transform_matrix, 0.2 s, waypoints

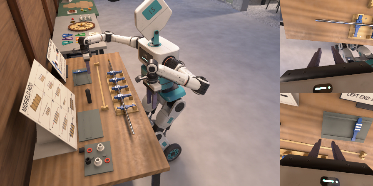R 512 -314 108, -1 0 -100, -20 -98 0, 44. L 340 410 187, 0 0 -100, 0 -100 0, 44. Base. Camera 870 1260 994, -38 -72 -59, -88 48 -2
right matrix: 0.980 -0.198 -0.005 0.512 -0.198 -0.980 0.002 -0.314 -0.006 -0.001 -1.000 0.108; gripper: 0.044
left matrix: 1.000 -0.002 -0.003 0.340 -0.002 -1.000 0.000 0.410 -0.003 0.000 -1.000 0.187; gripper: 0.044
base: 0.000 0.000 0.000

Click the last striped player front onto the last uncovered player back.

right matrix: 0.982 -0.189 0.003 0.528 -0.189 -0.982 0.000 -0.366 0.003 0.000 -1.000 0.106
left matrix: 1.000 -0.002 -0.004 0.341 -0.002 -1.000 0.001 0.410 -0.004 -0.001 -1.000 0.187
